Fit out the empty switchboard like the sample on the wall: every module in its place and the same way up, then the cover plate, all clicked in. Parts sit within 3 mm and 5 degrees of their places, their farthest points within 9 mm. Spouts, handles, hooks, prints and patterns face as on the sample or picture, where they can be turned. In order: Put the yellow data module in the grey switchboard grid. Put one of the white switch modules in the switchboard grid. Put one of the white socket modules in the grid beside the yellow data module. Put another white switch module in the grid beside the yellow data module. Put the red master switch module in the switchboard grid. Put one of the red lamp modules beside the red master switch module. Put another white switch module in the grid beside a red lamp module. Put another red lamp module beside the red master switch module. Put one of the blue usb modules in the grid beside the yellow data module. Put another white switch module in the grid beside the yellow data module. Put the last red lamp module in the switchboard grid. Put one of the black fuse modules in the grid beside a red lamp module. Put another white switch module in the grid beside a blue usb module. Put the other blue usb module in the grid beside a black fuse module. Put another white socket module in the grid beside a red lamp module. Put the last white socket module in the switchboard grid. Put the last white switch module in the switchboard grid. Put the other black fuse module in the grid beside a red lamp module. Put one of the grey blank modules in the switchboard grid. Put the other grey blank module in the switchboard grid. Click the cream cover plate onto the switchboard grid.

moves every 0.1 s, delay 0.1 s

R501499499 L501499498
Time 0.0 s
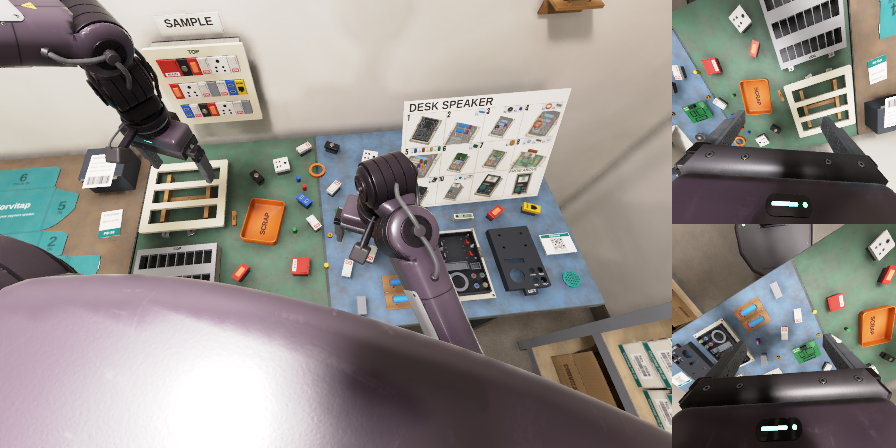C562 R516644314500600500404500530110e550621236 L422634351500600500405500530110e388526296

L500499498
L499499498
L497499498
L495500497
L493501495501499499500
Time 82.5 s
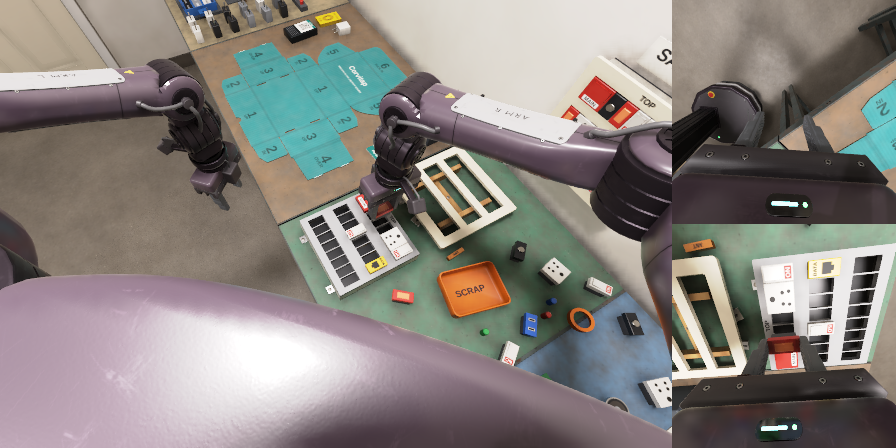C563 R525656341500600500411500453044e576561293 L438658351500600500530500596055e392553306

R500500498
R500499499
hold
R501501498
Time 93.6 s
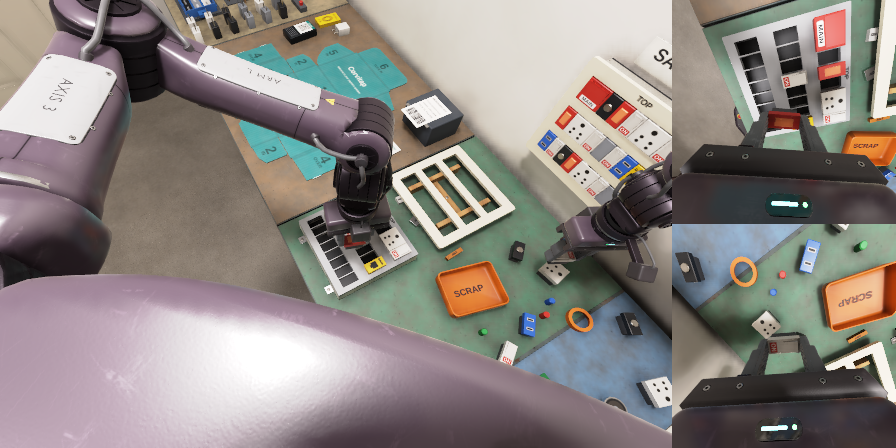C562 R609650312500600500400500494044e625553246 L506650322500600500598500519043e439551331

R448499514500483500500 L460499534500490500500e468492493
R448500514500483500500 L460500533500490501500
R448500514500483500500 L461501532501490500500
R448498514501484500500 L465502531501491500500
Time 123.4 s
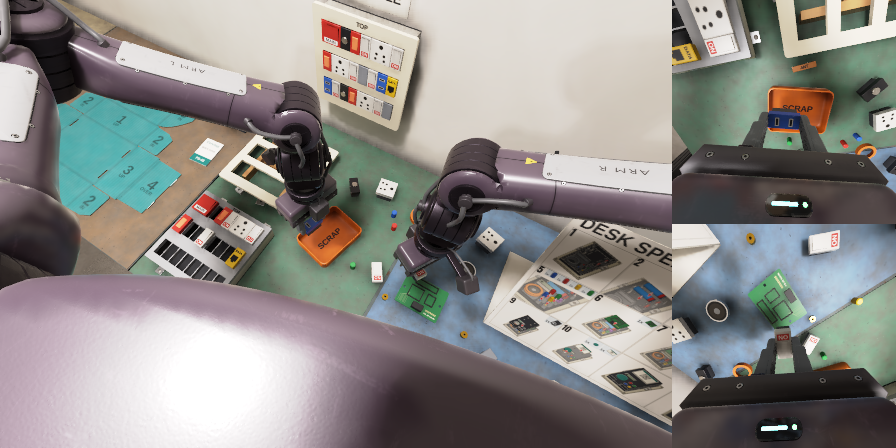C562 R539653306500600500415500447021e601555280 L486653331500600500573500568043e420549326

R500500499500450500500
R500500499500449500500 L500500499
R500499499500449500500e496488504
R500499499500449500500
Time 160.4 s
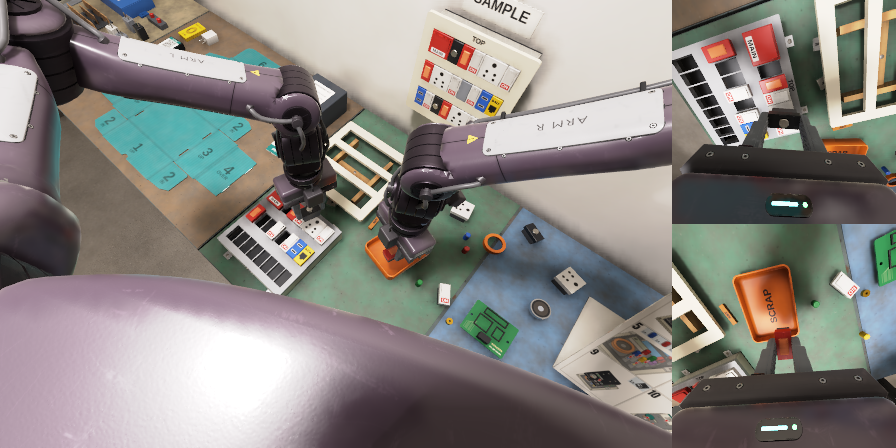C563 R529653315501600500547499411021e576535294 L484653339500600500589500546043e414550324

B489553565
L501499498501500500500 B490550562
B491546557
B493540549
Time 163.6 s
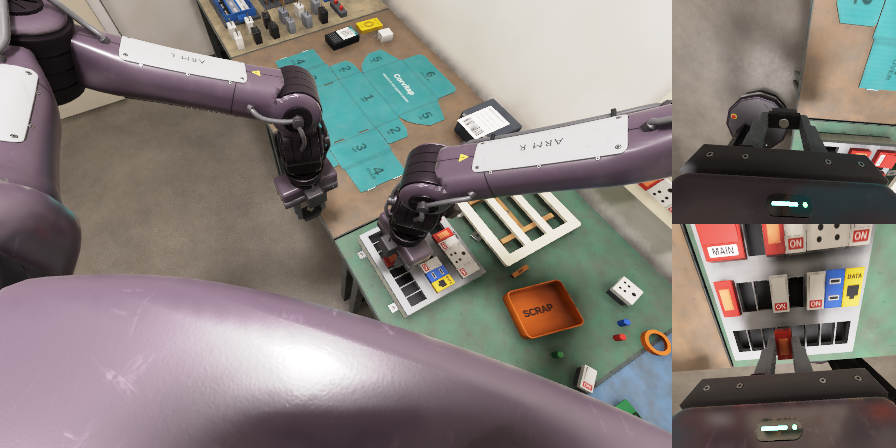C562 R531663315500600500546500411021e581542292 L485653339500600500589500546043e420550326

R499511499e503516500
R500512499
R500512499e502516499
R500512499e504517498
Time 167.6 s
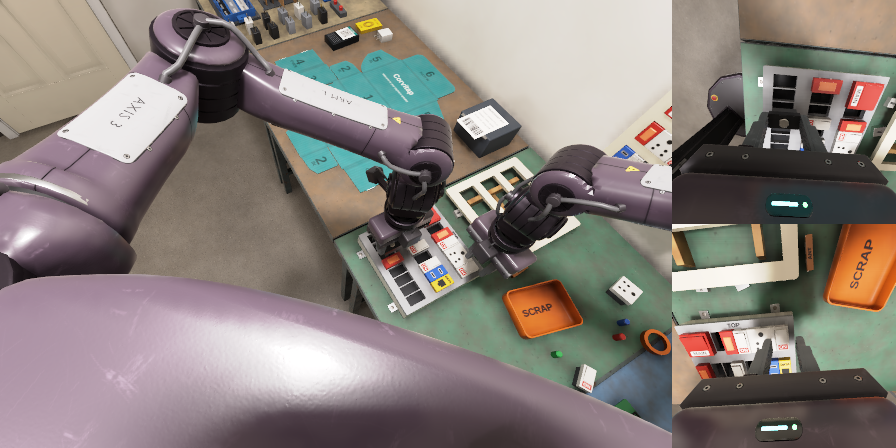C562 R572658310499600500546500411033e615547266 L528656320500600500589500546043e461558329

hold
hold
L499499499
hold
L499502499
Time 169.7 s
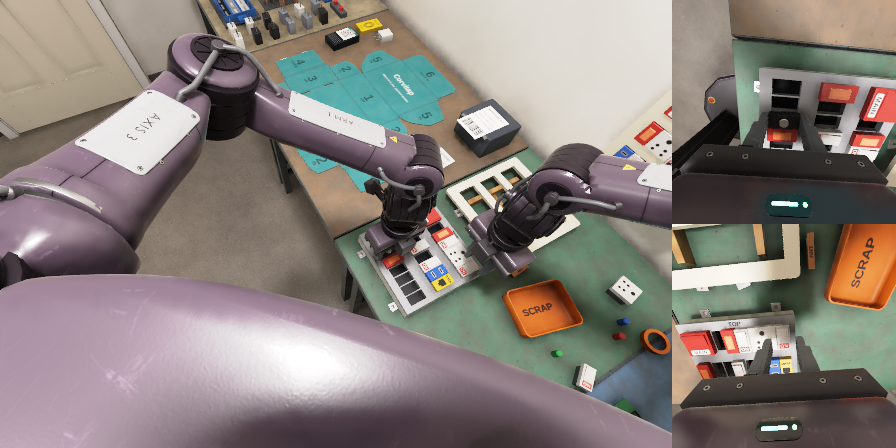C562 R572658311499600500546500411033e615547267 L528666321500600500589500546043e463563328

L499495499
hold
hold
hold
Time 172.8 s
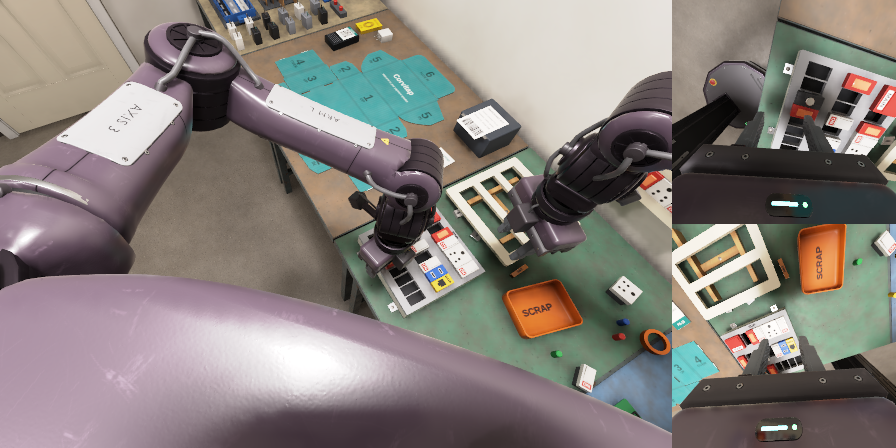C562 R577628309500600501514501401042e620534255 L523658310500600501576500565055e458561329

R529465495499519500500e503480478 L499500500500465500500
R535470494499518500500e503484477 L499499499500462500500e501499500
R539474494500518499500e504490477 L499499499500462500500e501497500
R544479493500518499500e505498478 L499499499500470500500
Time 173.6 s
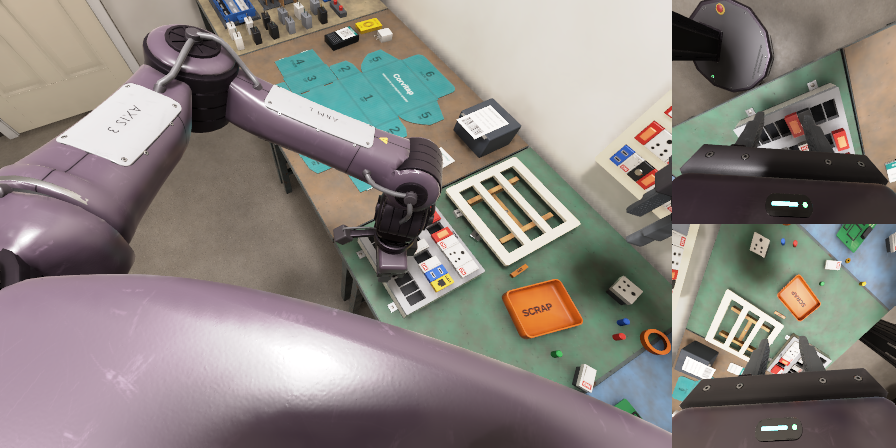C562 R611605305499600501458500409042e625526233 L523657310500600500502500600055e457562329

R550498493500515499500e500498495
R547499493500514499500e500500499
R542499493500512499500e499498503
R530499495500508499500e499498505
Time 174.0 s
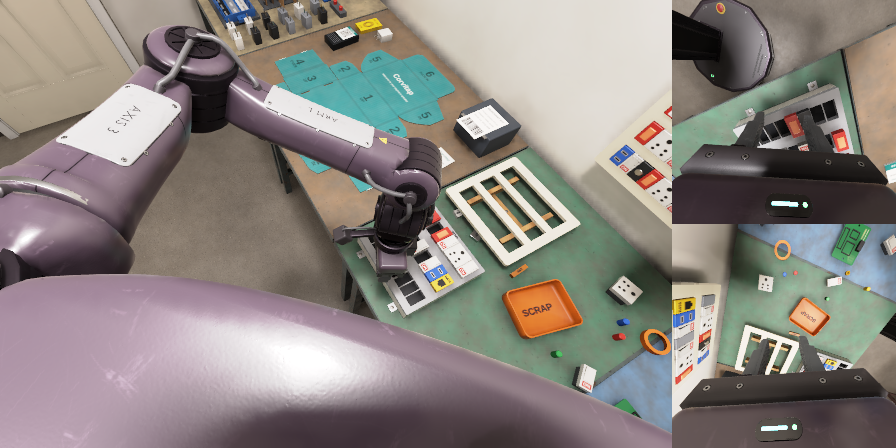C562 R634604302499600500438500421042e625526229 L523658310500600500502500600055e457562329

R517499497500507499500
R506499498500515499500
R500498499500526499500
R498499499500536500500e499498505
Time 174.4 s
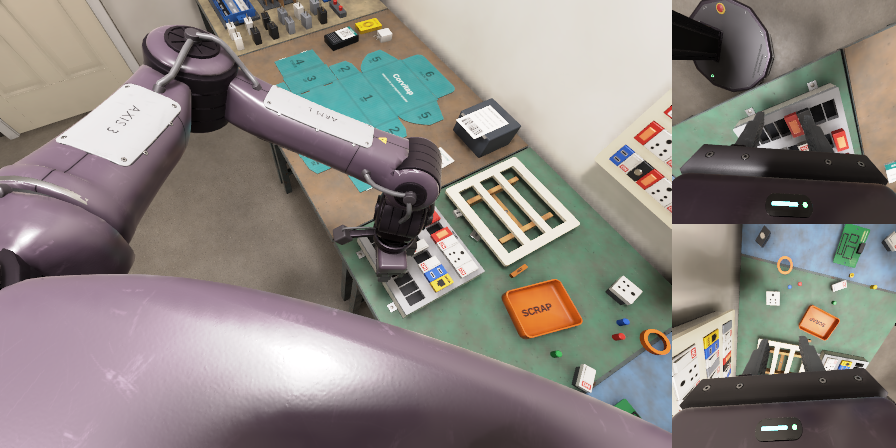C562 R643604301500600500426500433042e625526229 L523658310500600500502500600055e457562329

R499499499500542500500
R499498500500545500500e499498504
R498499499500546500500
R498499499500546500500e499498504
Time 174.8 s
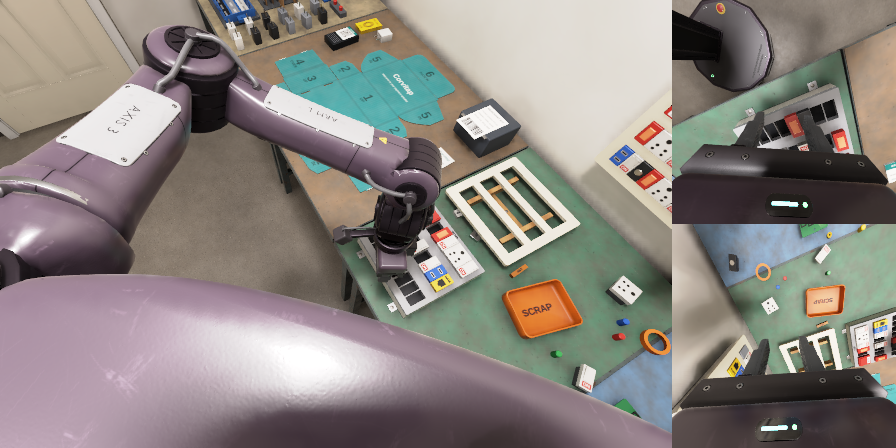C562 R644604301500600500401500488042e625526230 L523658310500600500502500600055e457562329

R498500499500546500500
R498498499500546500500e499499504
R498499498500546500500
R499498499500546500500e499498503
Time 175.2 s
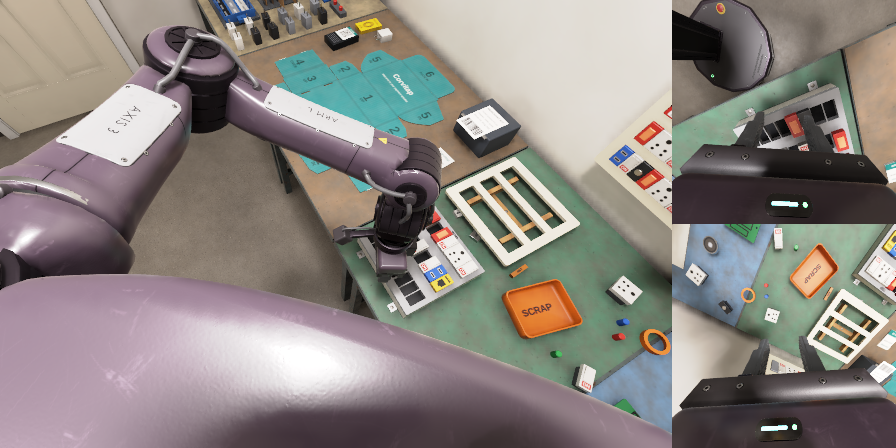C562 R643604301500600500416500555042e625526230 L523658310500600500502500600055e457562329

R499499499500544500500
R498499500500535500500e499498504
R498500499500524500500
R498498499500512499500
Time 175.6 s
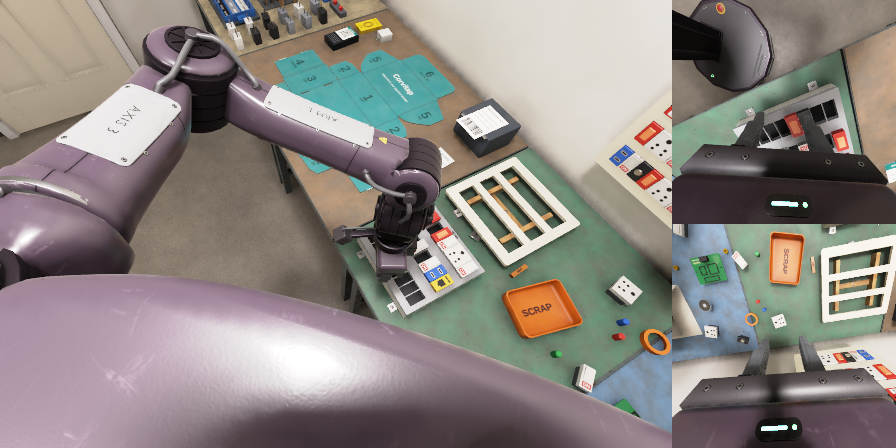C562 R644604301500600500460500592042e625526230 L523658310500600500502500600055e457562329

R498499498500504500500
hold
R499499499
hold
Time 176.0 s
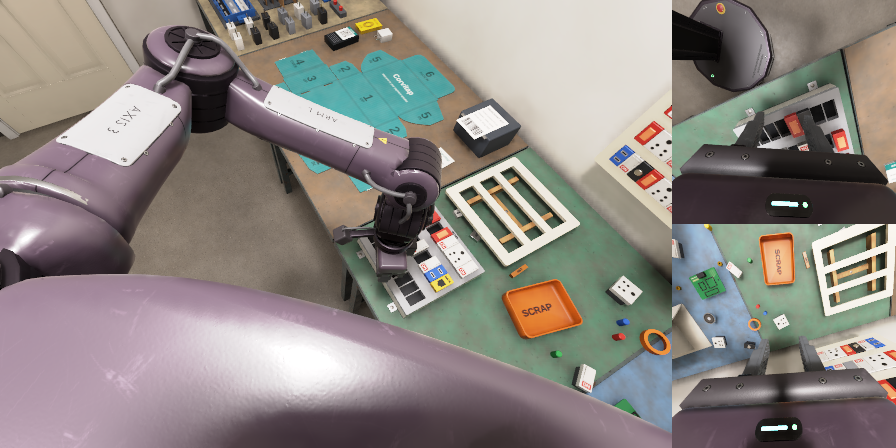C562 R643604301500600500476500597042e625526230 L523658310500600500502500600055e457562329

B501495494
B501487484
B502477473
B503468462
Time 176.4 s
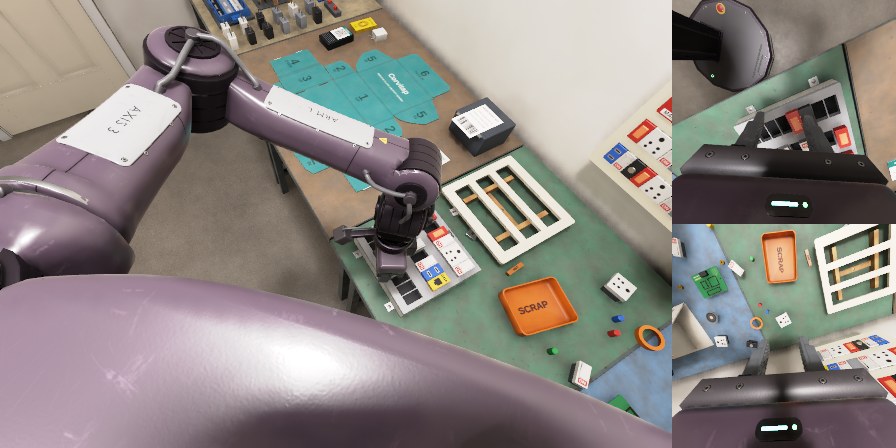C563 R644604300500600500476500597042e627526229 L524658309500600499502501600055e459562328

B503460453
B503454446
L501499498501499500500 B503451441
B503449438
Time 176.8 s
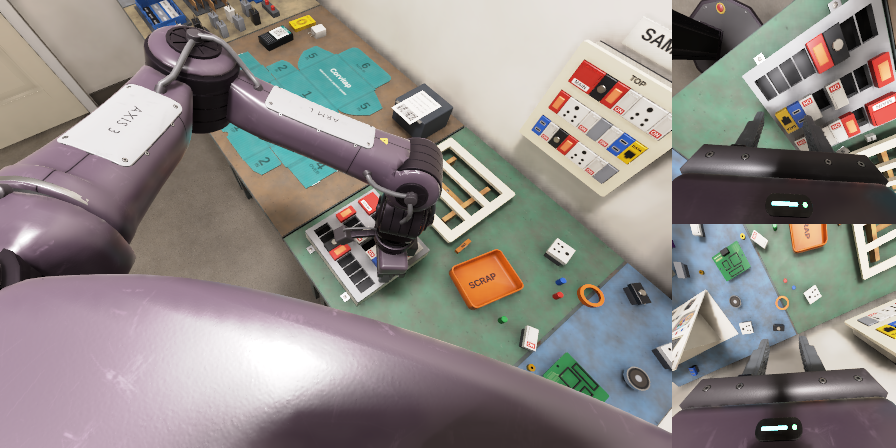C563 R644604300500600500476500597042e626526229 L523658309500600499502501600055e458562328

B503448437
B503448438
B503451440
B503455446
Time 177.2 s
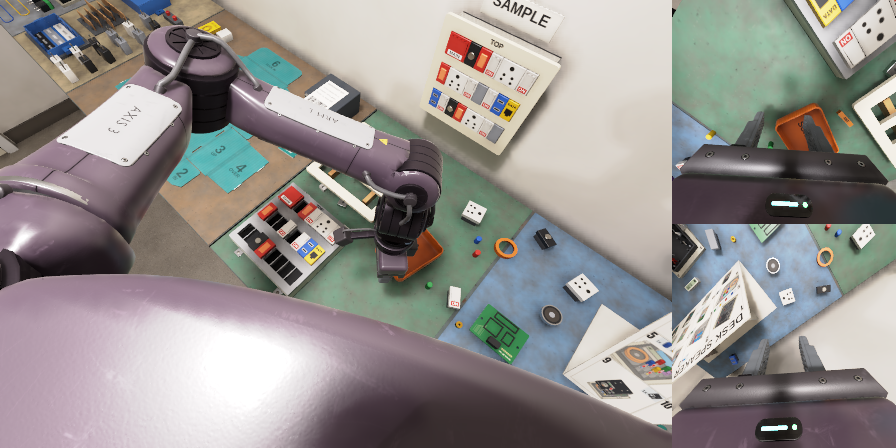C562 R643604300500600500476500597042e625526229 L523658309500600500501500600055e457562329

B503461453
B503468462
B502477472
B501487483
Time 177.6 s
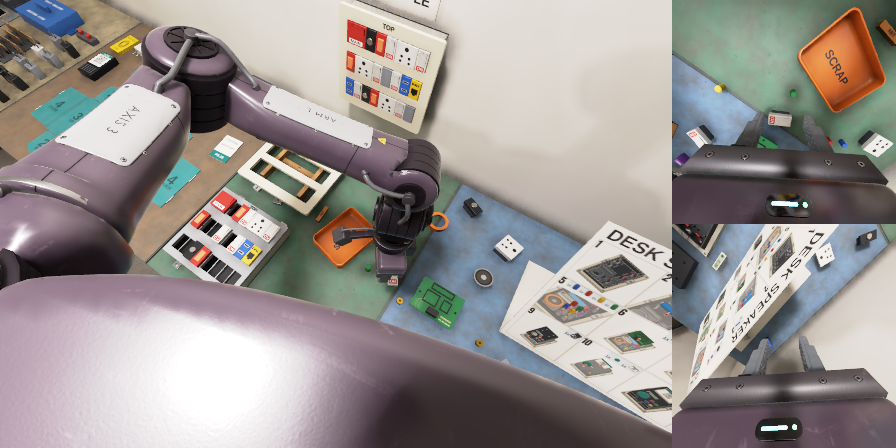C562 R643605301499600500476500597042e625526228 L522658310500600500501500600055e458562329

hold
hold
hold
hold
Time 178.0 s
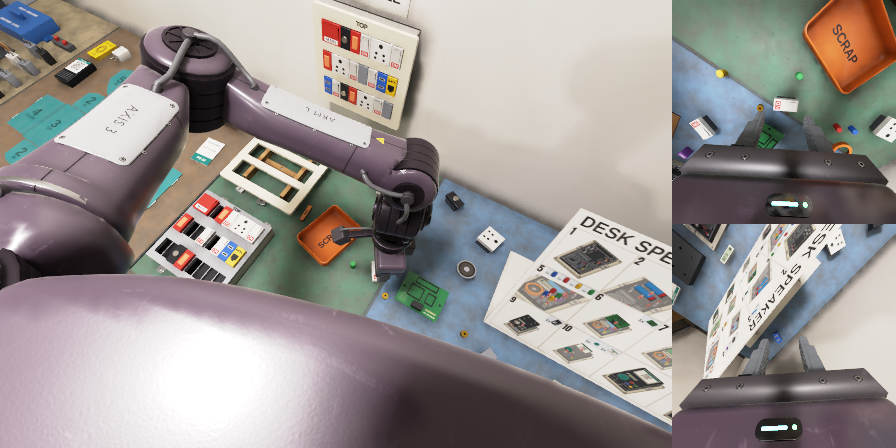C562 R643604301500600500476500597042e625526230 L522658310500600500501500600055e456562329

hold
hold
hold
hold
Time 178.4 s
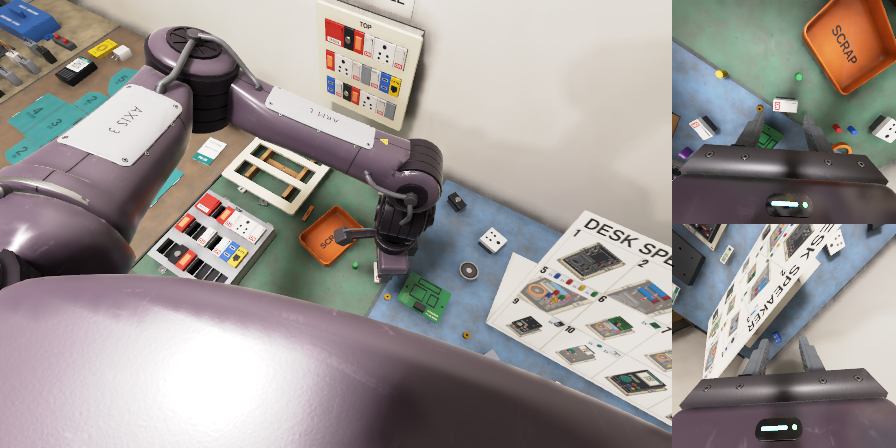C562 R644604300500600500476500597042e625526230 L523658309500600500501500600055e457562329

hold
hold
R504504501500502499500 L499507500
R512512503500506499500 L499514501
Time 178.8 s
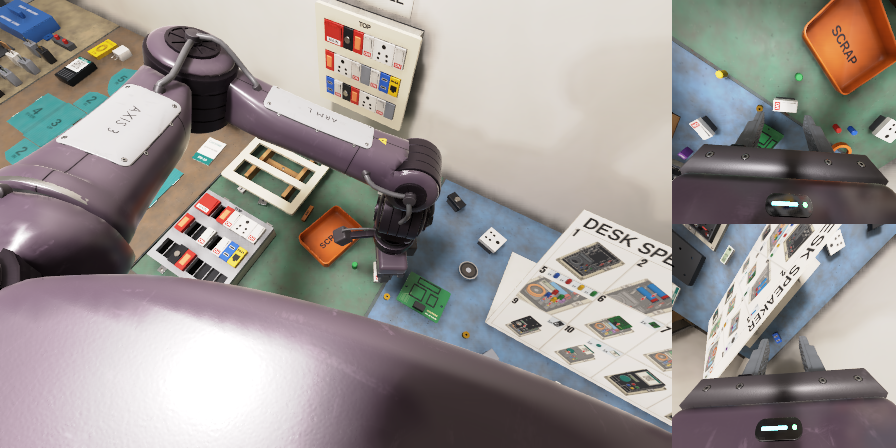C562 R643604301500600500476500597042e625526230 L523658310500600500501500600055e457562329

R520523504499510498500 L498515501
R525533504498513497500 L498512501
R525541499497515496500e501522522 L498507500
R522544495497515496500e501526519
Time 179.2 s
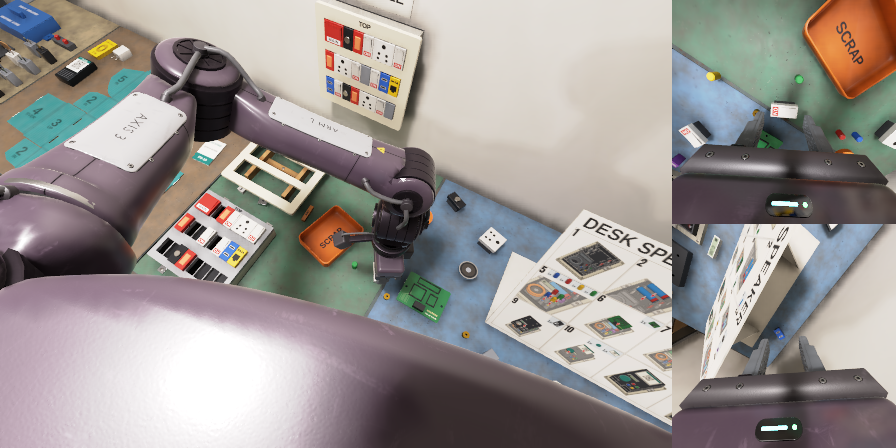C562 R650612303502600499487502599042e625528236 L522663310500600500501500600055e457565328

R518544493498513497500e500526518
R514541495498509497500e499526517
R511539494498507497500e499526515
R508536495499505497500e497524514
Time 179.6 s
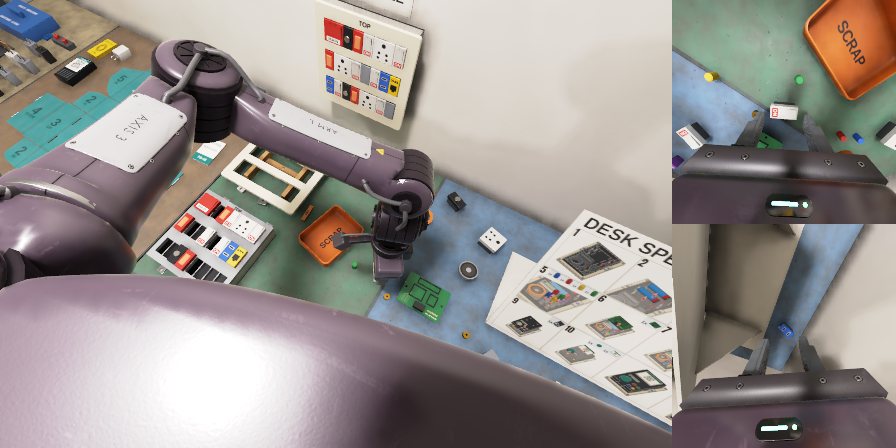C562 R661634301506600493509507599042e625540243 L522664310500600500501500600055e457565328

R508535494500502497500e498523510
R508535492500500497500e497524507
R513535490501494497500e497524503
R516532491503488497500e499521500
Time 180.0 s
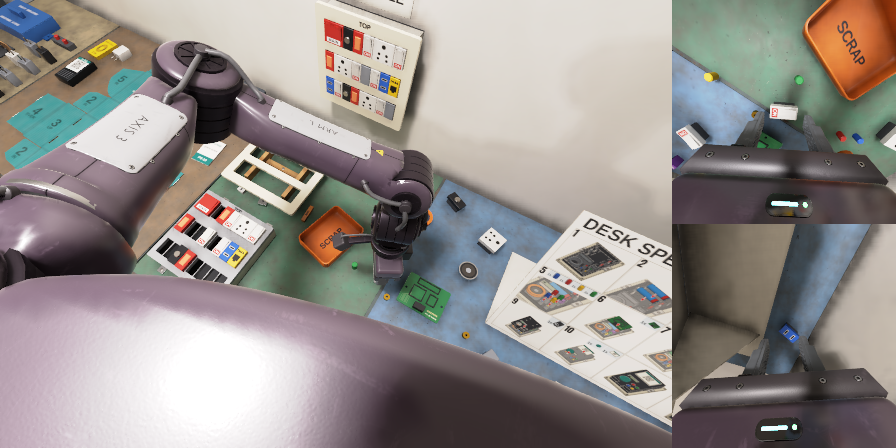C562 R665651298510599491513508599042e625550246 L522664310500600500501500600055e457565328

R514523495504485499500e499516500
R509513500504483501500
R505507503503484502500
R502505504503486502500
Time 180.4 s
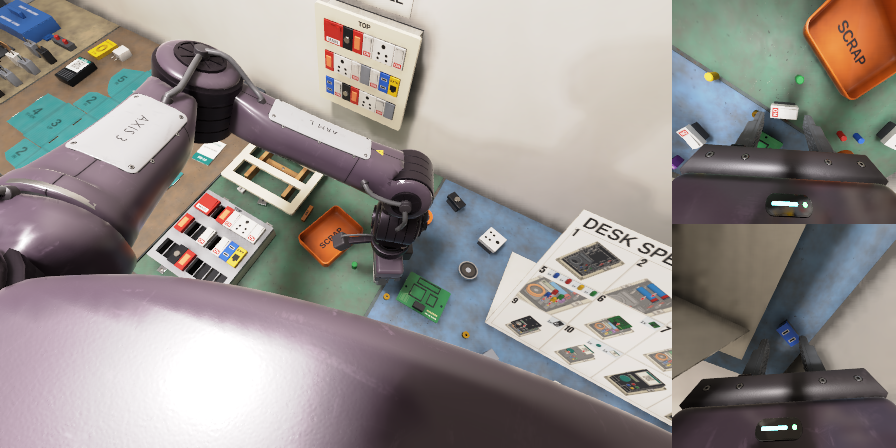C562 R672662297512599498492503600042e624556245 L522664310500600500501500600055e457565328

R500503503502489502500
R500501501501493502500
hold
hold
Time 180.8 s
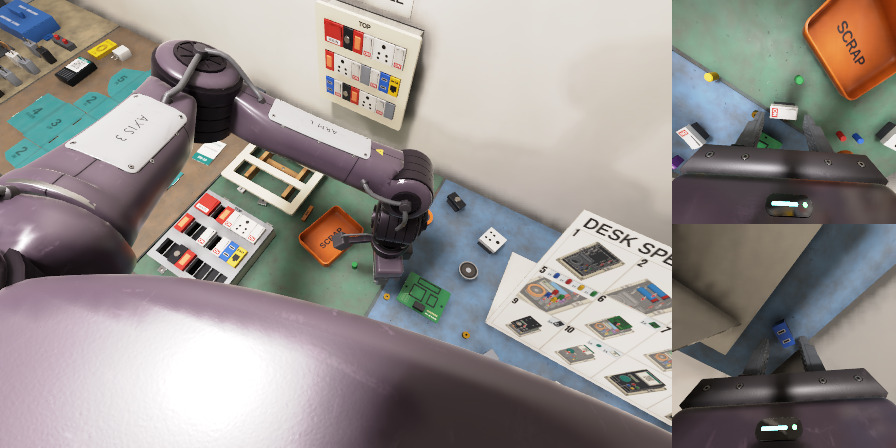C562 R673664298509600502475500597042e624558246 L522664310500600500501500600055e457565328

R498499499
hold
R498500499 L499501500
R499506499 L499508500
R499513499 L499515499
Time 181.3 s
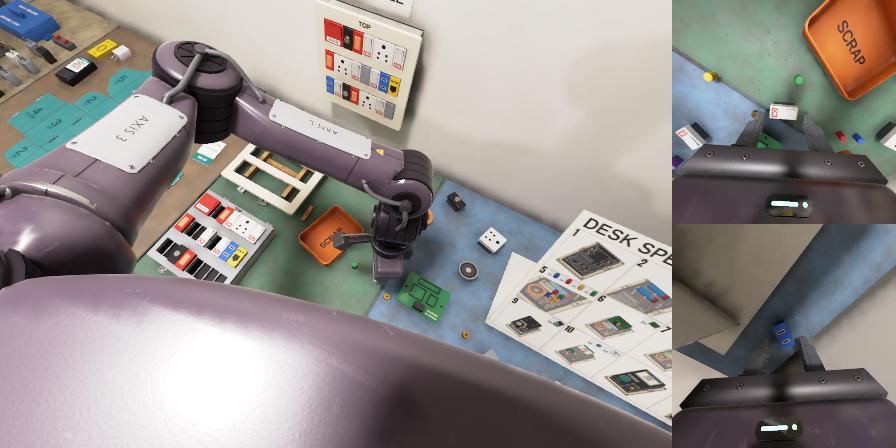C562 R673665298508600503475500597042e624558247 L522665310500600500501500600055e457565328

R498516498 L499517499
R498514498 L499514499
R498507499 L499507499
L499502498
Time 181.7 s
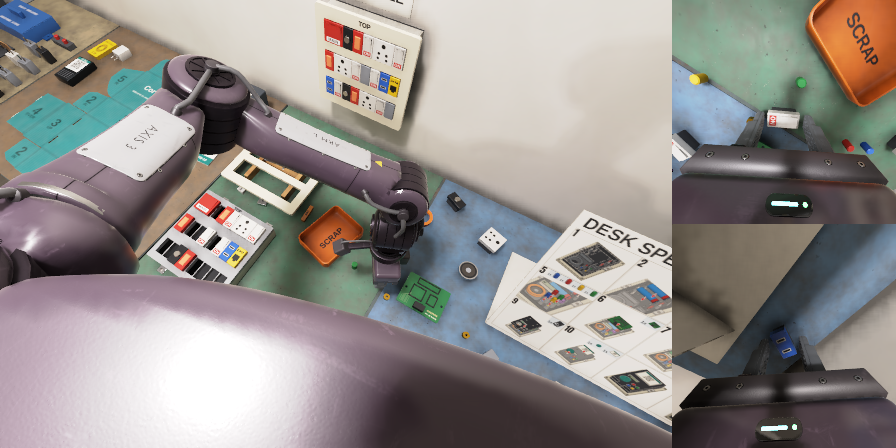C562 R673672298508600502475500597042e621563250 L522672310500600500501500600055e458569327

hold
hold
hold
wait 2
R498498498
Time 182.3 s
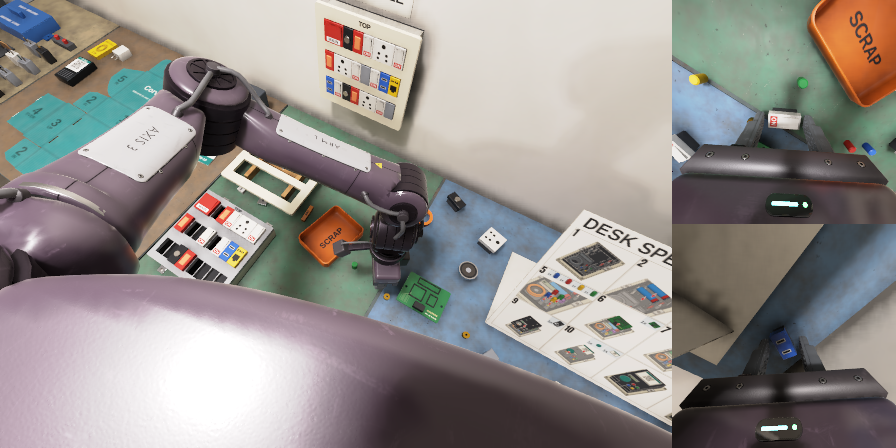C562 R673672298508600502475500597042e621563250 L522672310500600500501500600055e458569327

hold
hold
hold
R498498499500500500460 L499499500500500500460
R498498499500500500460 L499499500500500500460
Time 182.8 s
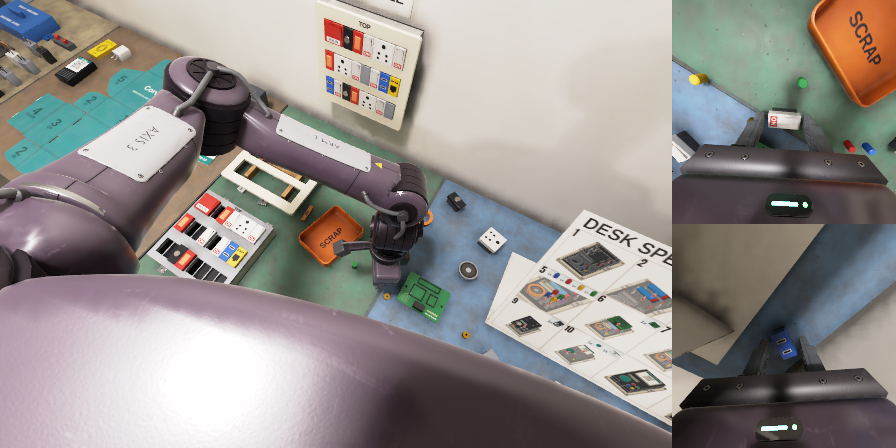C562 R673672298508600502475500597042e621563250 L522672310500600500501500600055e458569327

R498498499500500499460 L499499499500501499460
L499500499500500499460
R498498498 L498500499500500500490
R498498498500500500471 L498500499500500500490
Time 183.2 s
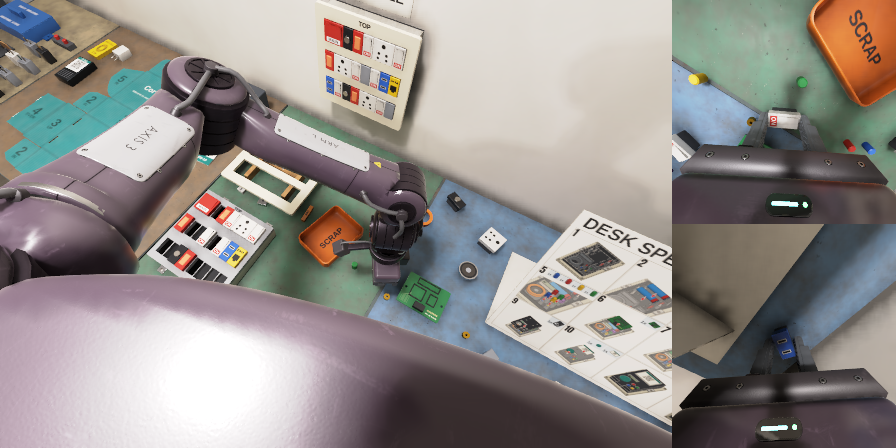C562 R673671298509600502475500597023e622563250 L523672310501600500501500600043e458569327

L499500499500500500490
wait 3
R498499499
hold
hold
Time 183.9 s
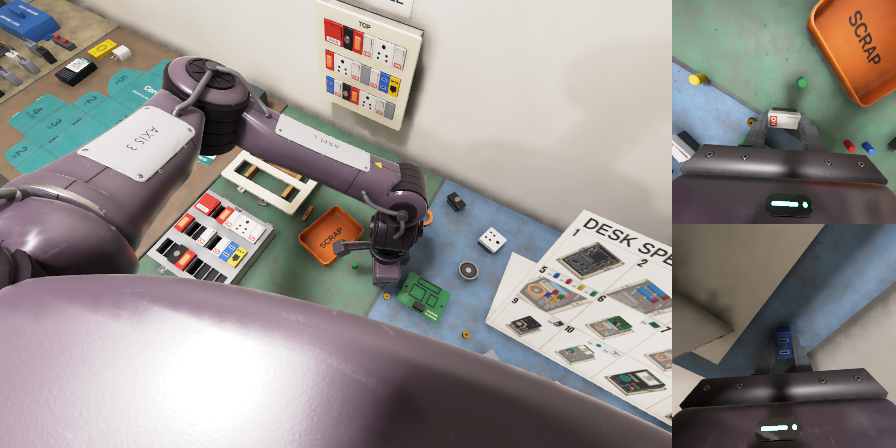C562 R673671298509600502475500597021e622563250 L523672310500600500501500600043e458569327

R498490499 L499492499
R498481499500501500500 L498483500500502500500
R498475497500505499500 L496472501500507500500e497480506
R497475495499509496500 L492465502500513500500
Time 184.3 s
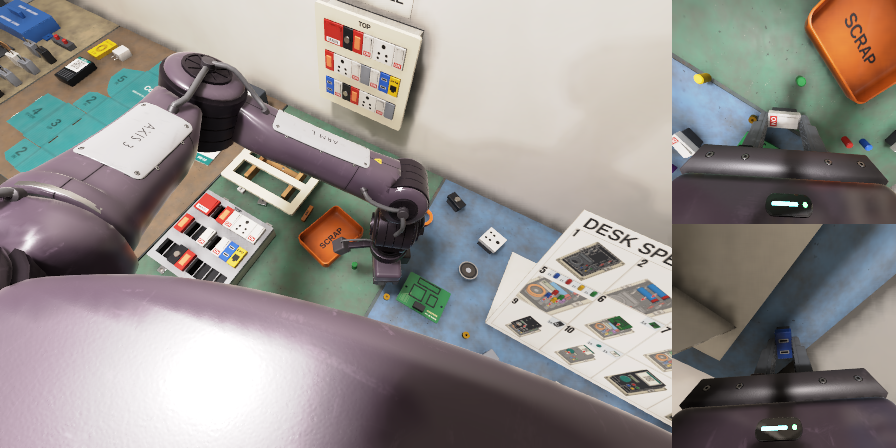C562 R673668298509600502476500597021e623560248 L522668310500600500503500600043e457568327

R495481494498513495500 L486466506500517500500
R493487495498516495500 L480472509500518500500
R489486498497518496500 L474478513500517500500
R485480501497518498500e498491507 L469485516500517500500
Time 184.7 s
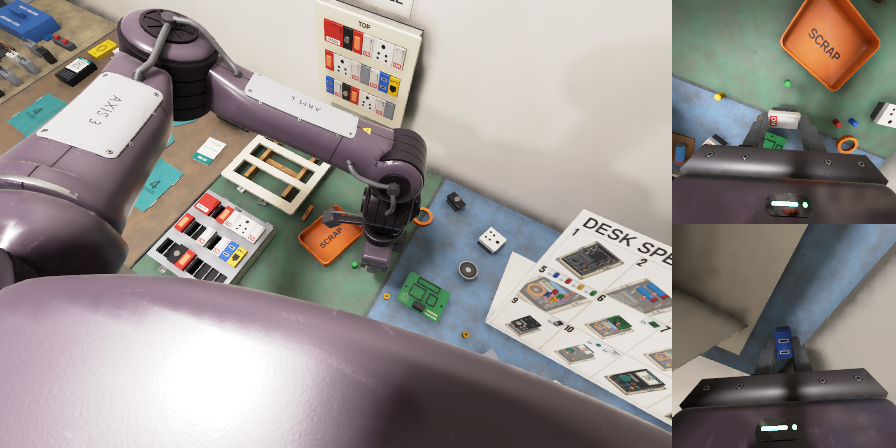C562 R672660297515599498494503600021e625556243 L517654313501600500526500597043e451557331

R481472505498513500500 L463492519500517500500
R481465509498508502500 L458496521500518500500
R483462509499503503500 L456499522500518500500
R484461508500499503500 L457500522500517500500e464490492
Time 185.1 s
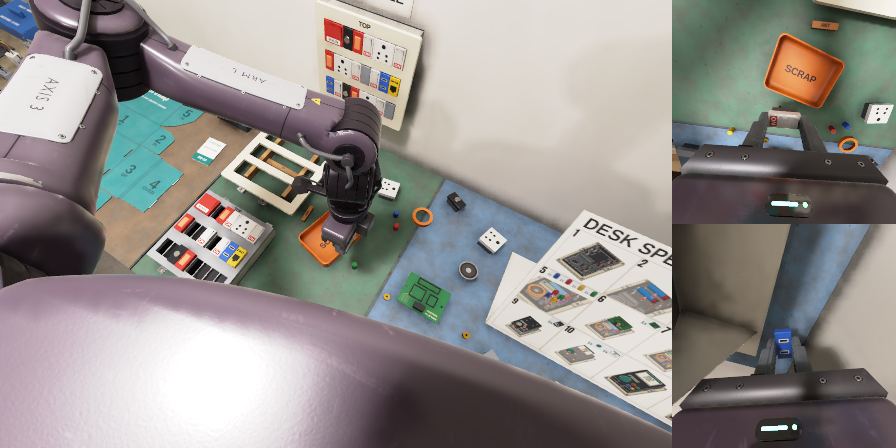C562 R665649299515599491515507599021e626551243 L502650321501600500550500586043e434551330

R483460506501495503500 L462503519500516501500e471490493
R480457507502492503500 L469504515501514501500
R475457507502488502500e501483492 L479505509501510500500
R468456509502484502500e499474494 L489504505500506500500
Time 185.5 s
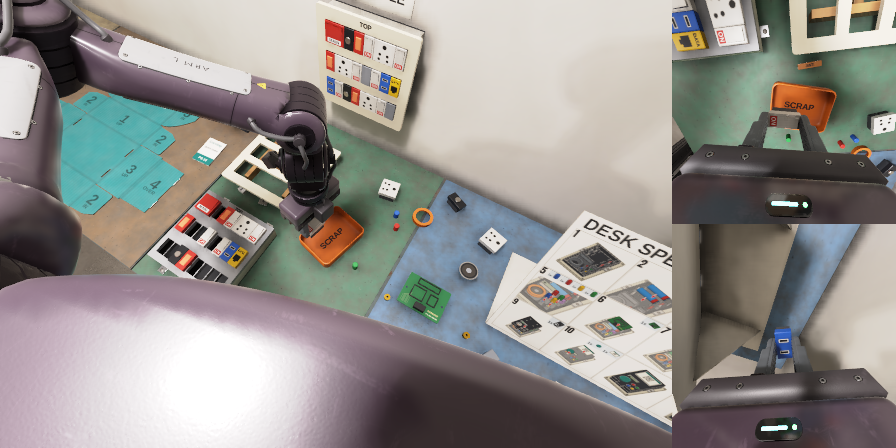C562 R660634302511599493510506599021e627545239 L487652329500600500568500573043e421548326

R464459509502482503500e497470498 L495503502
R463462509501481503500e496472499
R462464508501481502500e494471503
R460466506500481502500e493472502 L499500499
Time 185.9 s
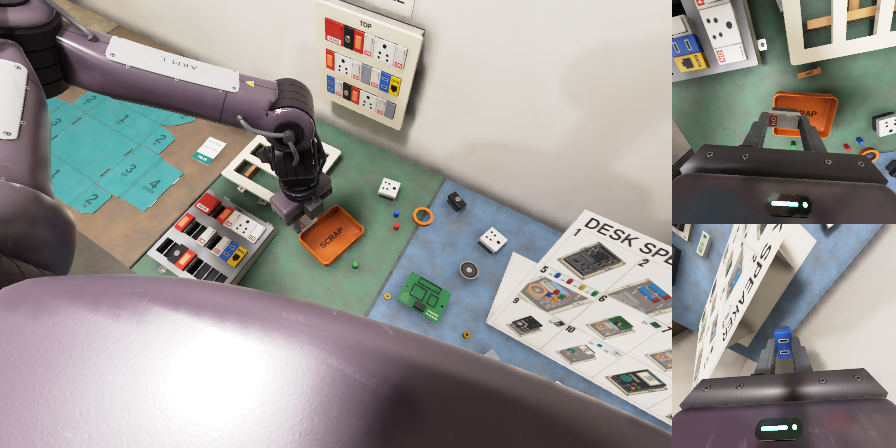C562 R644613307509600499481502598021e627533236 L483653331500600500573500568043e419547326

R457470502500481502500e493475501
R454475498500481501500e494480498
R451483494500482501500e495486498
R449491491499482502500e497491499
